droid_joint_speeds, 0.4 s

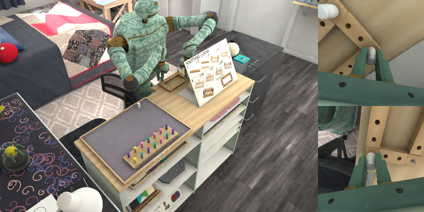R joints 86 25 -77 134 131 -132 -141, 333 -73 53, 0 0 -100, 91 42 0, 17. L joints 120 31 -112 121 121 -86 58, 418 110 44, 0 1 -100, 79 61 0, 17. Torso joints 236. Base. Camera 1347 -1003 1050, -55 50 -67, 68 73 -2

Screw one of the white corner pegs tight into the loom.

[0.00, 0.02, -0.10, -0.01, -0.16, 0.15, 0.40, 0.93, 0.00, 0.00, 0.00, 0.00, 0.00, 0.00, 0.00, 0.94, 0.000, 0.000, 0.000, 0.000]
